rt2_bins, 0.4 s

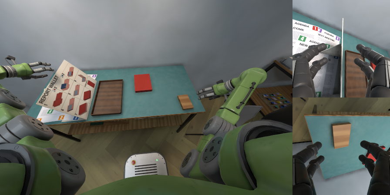R 463 -445 186, 26 31 -91, -10 95 30, 84, tips 18 -50 147, 18 50 147, -18 50 147, -18 -50 147. L 685 613 302, 75 -31 -58, 2 -87 50, 64, tips 18 40 147, 18 -40 147, -18 -40 146, -18 40 146. Base. Head -5 55. Camera 105 -5 734, 57 -5 -82, -9 -100 0

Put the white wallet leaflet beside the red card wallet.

0 128 128 128 128 128 128 85 128 128 128 128 128 128 128 128 128 128 128 128 128 111 101 128 128 128 152 128 122 128 128 134 128 128 134 128 128 122 128 128 128 128 128 128
